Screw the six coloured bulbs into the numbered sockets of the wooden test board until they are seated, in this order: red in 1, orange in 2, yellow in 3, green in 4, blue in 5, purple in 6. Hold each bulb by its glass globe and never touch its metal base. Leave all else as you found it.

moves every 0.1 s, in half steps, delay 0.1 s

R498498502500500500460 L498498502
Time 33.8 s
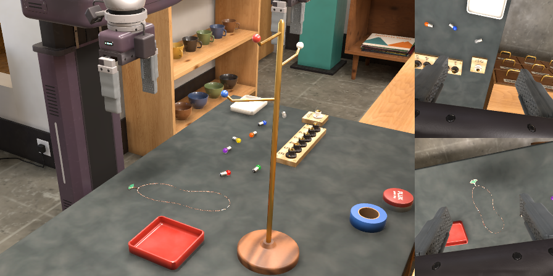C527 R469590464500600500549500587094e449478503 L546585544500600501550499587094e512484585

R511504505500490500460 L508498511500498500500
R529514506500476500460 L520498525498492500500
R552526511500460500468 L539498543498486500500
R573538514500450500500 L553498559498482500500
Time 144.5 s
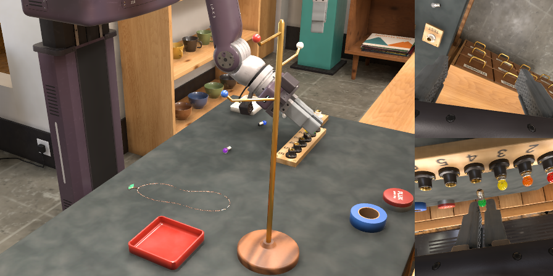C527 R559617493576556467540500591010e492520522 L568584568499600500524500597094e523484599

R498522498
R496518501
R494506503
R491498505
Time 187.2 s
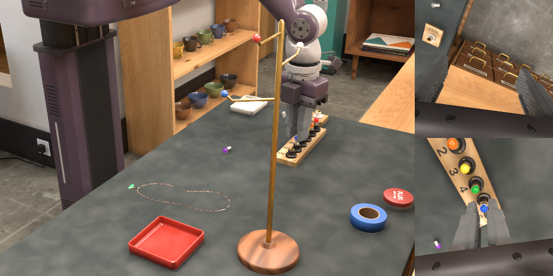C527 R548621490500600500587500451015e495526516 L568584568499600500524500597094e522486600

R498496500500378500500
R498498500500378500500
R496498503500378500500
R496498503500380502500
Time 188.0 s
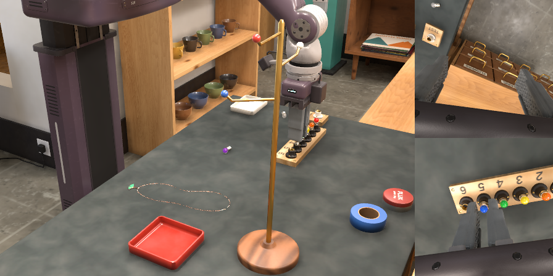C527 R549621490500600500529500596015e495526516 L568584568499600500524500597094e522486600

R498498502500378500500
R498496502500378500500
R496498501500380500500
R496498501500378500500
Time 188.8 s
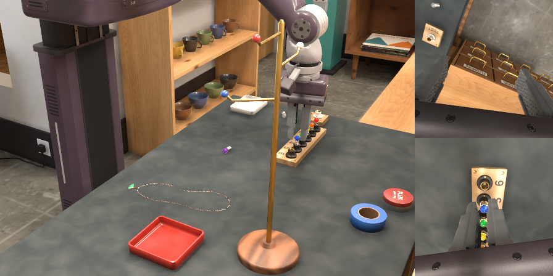C527 R548621491500600500400500507015e495527516 L568584568499600500524500597094e522486600

R498502500500378498500
R498504500500380500500
R498504500500416500500
R498500502500460498500
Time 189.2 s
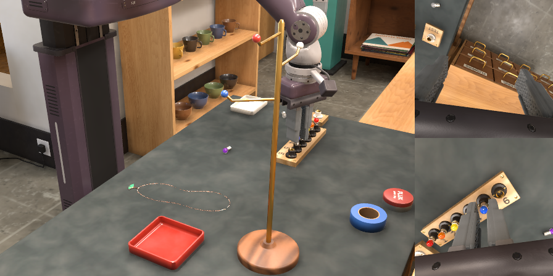C527 R548622490500600500430500429015e495528516 L568584568499600500524500597094e522486600

hold
hold
R498496500500502500500
hold
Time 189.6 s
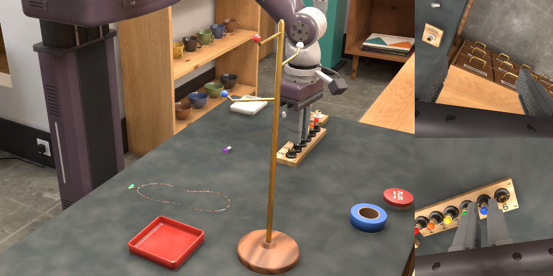C527 R548622491501600500437500423015e495527516 L568584568499600500524500597094e522486600

R498498500500500500497
R498498502500500500496
R498498502500500500497
hold
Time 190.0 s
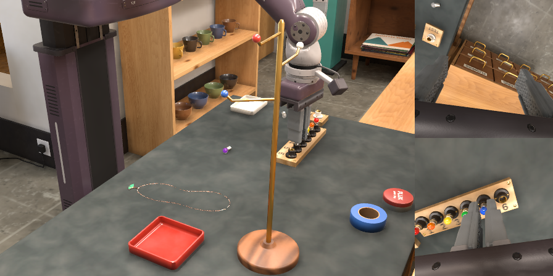C527 R549622490500600500436500423010e495528516 L568584568499600500524500597094e522486600

R496498501500502500500
R496498501500536500500
R496498503500584500500
R498498502500614500500
R498498502500620500500
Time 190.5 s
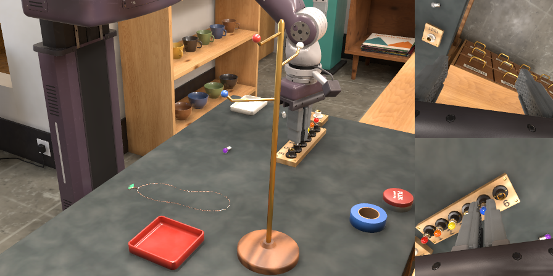C527 R548622490501600500411501454010e495527516 L568584568499600500524500597094e522486600

R498498502500620500500
R498498502500622500500e504500499 Le502506498
R498498502500622500500
R498498502500622500500
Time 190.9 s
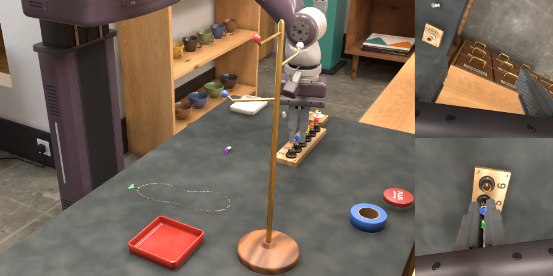C527 R548622490501600500405501530010e495527516 L568584568499600500524500597094e522486600

R498498502500622500500
R498498502500620500500
R498498502500620500500
R498498502502622500500
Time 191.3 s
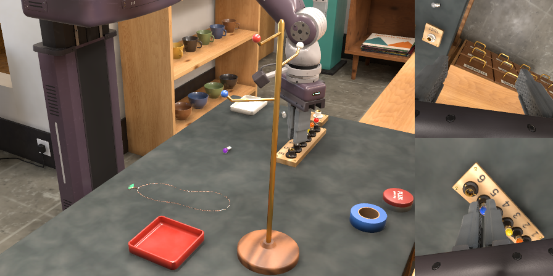C527 R548622490500600499474501597010e496527516 L568584568499600500524500597094e522486600

R498498502502622500500
R498498502500622500500
R498498502500622498500
R498498500500622498500
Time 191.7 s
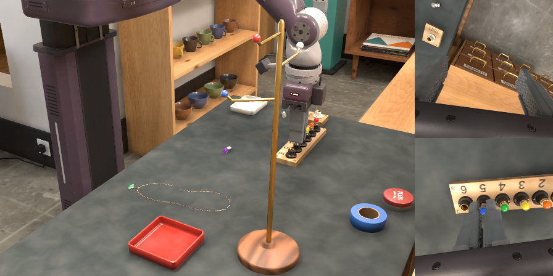C527 R548622491500600500559500581010e495527516 L568584568499600500524500597094e522486600

R498498500500622500500
R498498500500620500500
R498498502500622498500
R498498502500622498500
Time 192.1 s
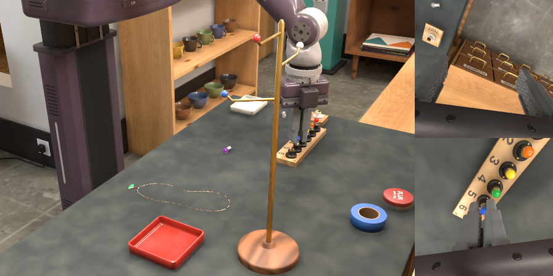C527 R548622491500600500599500515010e496528516 L568584568499600500524500597094e522486600

R498498500500622500500
R498498500500620500500
R498498500500622498500
R498498500500622498500
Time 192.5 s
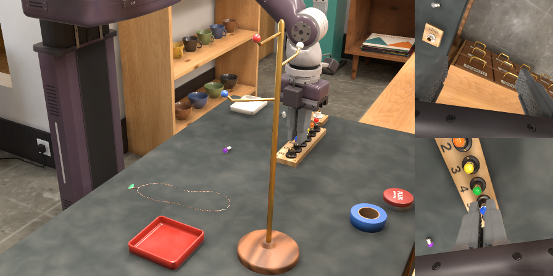C527 R548622490500600500566500424010e495528516 L568584568499600500524500597094e522486600

R498498500500622500500
R498498502500620500505
R498498502498586500500
hold
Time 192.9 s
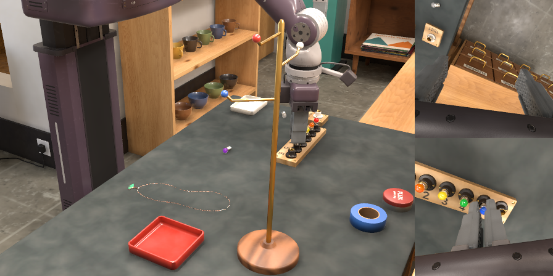C527 R549622490500600500493500400015e495528516 L568584568499600500524500597094e522486600

R498494500500472500500
R496490501500416500500
R496488501500386500500
R498490502500378500500
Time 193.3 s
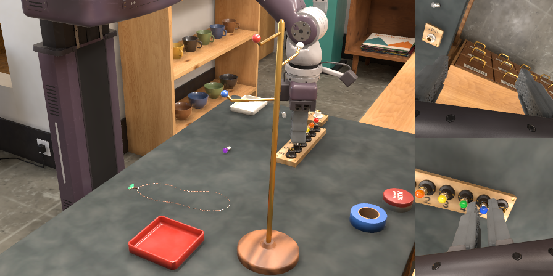C527 R548621490500600500516500401015e495526516 L568584568499600500524500597094e522486600

R498494502500380500500
R498498502500380500500
R498498500500378500500
R498498500500378500500
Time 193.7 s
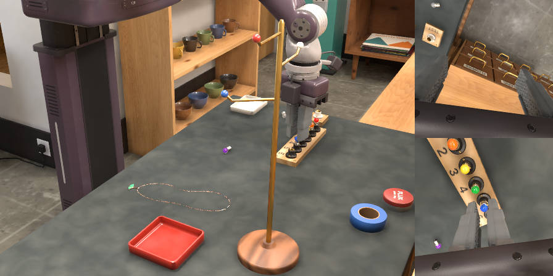C527 R549621491500600499581499441015e495526517 L568584568499600500524500597094e522486600

R496498501500378500500
R496498503500378502500
R496498503500378502500
R498498502500378500500
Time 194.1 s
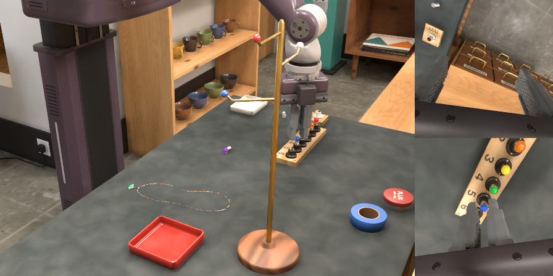C527 R548621491500600500593500537015e495526517 L568584568499600500524500597094e522486600

R498498500500378500500
R498498500500378500500
R498498500500380500500
R498498502500378500500
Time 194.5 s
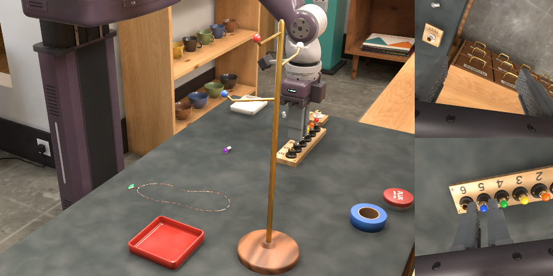C527 R548621490501600500539500592015e495526516 L568584568499600500524500597094e522486600

R498498502500378500500
R498498502500378500500
R496496501498378500500
R496496501498380500500
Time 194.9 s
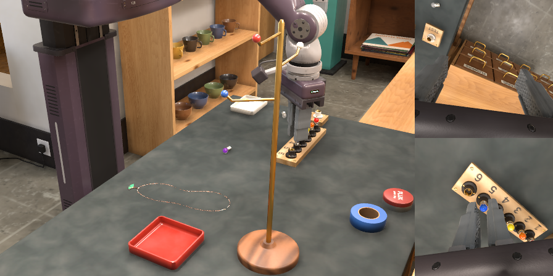C527 R549621491501600500453500588015e495526516 L568584568499600500524500597094e522486600

R498498500500378500500
R500498500500376500500
R498500502500380500500
R496502503500378500500
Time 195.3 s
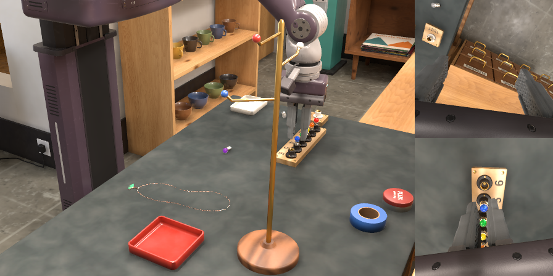C527 R549620490500600500400500507015e495527516 L568584568499600500524500597094e522486600

R496504503500378500500
R498506500500380500500
R498506500500414498500e504504497 Le502506498
R498500500500462498500
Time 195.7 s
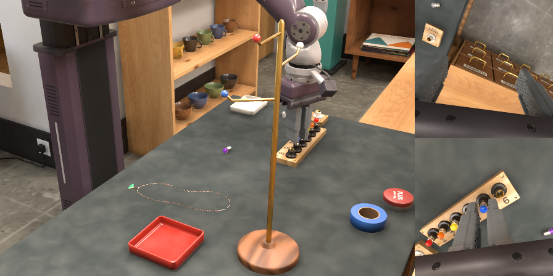C527 R548622491500600500430500429015e495527516 L568584568499600500524500597094e522486600

hold
hold
R498498502
hold
R498498502500500500497
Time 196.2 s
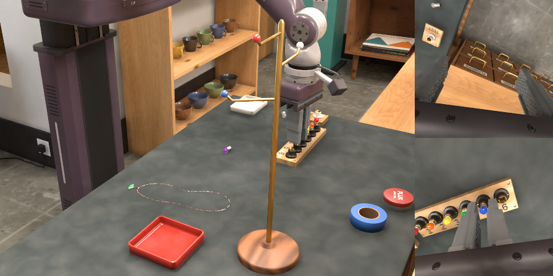C527 R548622490500600500436500423015e495527516 L568584568499600500524500597094e522486600

R498498500500500500496
hold
R498498500500500500497
hold
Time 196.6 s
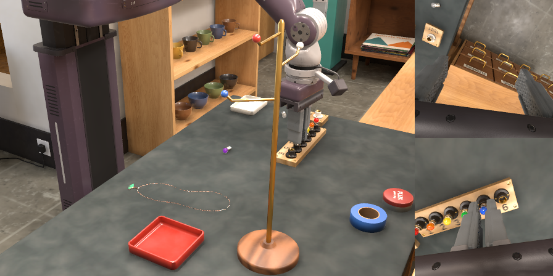C527 R548622490500600500436500423010e496527516 L568584568499600500524500597094e522486600

hold
R498498502500502500500
R498498502500536500500
R498498502500584500500
R498498502500614500500
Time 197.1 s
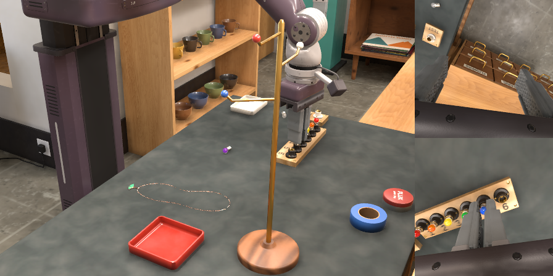C527 R548622490500600500429500430009e496527516 L568584568499600500524500597094e522486600

R498498500500622500500
R498498500500620500500
R498498500498622500500
R498498502498622500500
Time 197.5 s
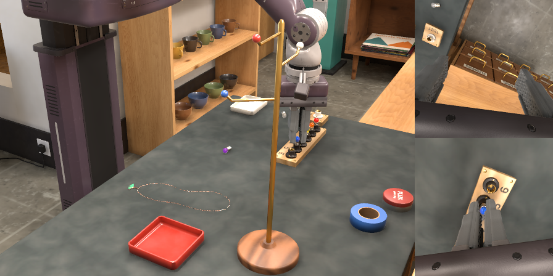C527 R548622490500600500402500519009e496528516 L568584568499600500524500597094e522486600

R498498502500622498500
R498498502500620498500
R498498500500622500500
R498498500500622500500
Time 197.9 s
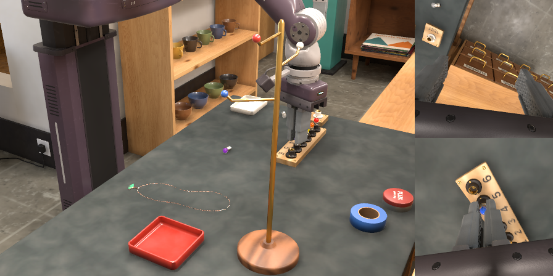C527 R548622490500600499453501588009e496527516 L568584568499600500524500597094e522486600

R498498500500622500500
R498498500500622498500
R498498502500620498500
R498498502500622500500
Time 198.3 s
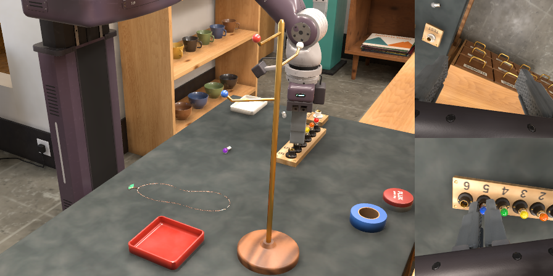C527 R548622490500600499540500592009e495527516 L568584568499600500524500597094e522486600

R498498502502622500500
R498498502500622498500
R498498500500622498500
R498498500500622500500
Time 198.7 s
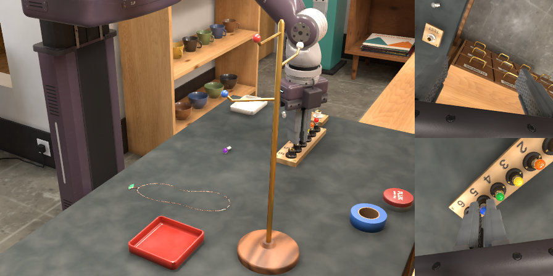C527 R548622490500600500593500537009e495528516 L568584568499600500524500597094e522486600

R498498500500622500500
R498498502500620498500
R498498502500622498500
R498498502500622500500
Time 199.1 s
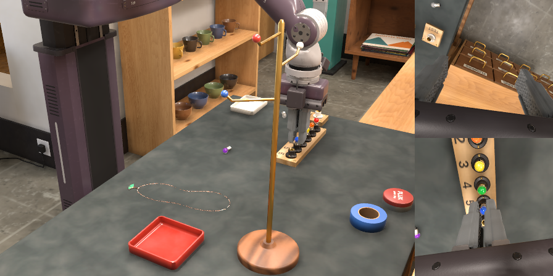C527 R548623490500600500580500441009e495528516 L568584568499600500524500597094e522486600

R498498500500620500500
R498498500500620500500
R498498500500620500505
R498498502500586500500
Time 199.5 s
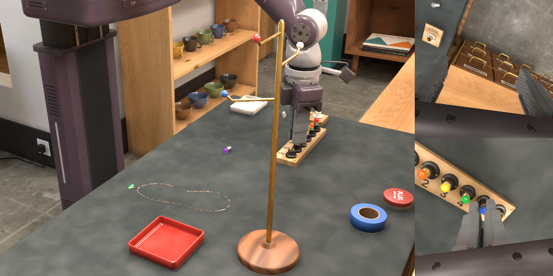C527 R548623490500600500504500400009e495528516 L568584568499600500524500597094e522486600

R498498502498536498500
R498492502498472498500
R496488501500416500500
R496488501500386502500
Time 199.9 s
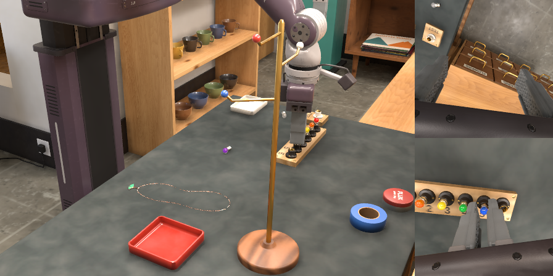C527 R549622491501600500486500401014e495527516 L568584568499600500524500597094e522486600

R498488500500378500500
R498492502500378500500
R498496502500378500500
R498498502500378500500
